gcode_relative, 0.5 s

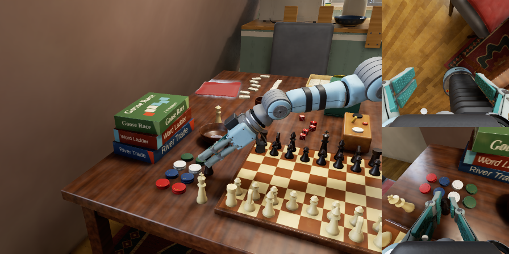R 604 -488 68, 67 -32 -67, -44 -90 0, 16. L 552 212 156, 0 0 -100, 0 -100 0, 120. Camera 875 189 510, -28 -86 -43, -94 33 -3

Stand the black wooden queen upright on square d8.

T1 G91 G1 X-53.2 Y3.2 Z36.4 A-0.2 B0.0 C-5.2 S9.3
